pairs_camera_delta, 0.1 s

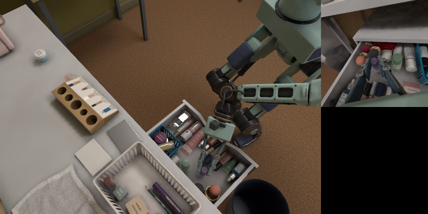R 161 220 830, -30 95 10, -92 -32 21, 23. Base. Camera 921, -3 -50 -86

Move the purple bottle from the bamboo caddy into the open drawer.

position x=+0 y=+3 z=+4 grip=-10
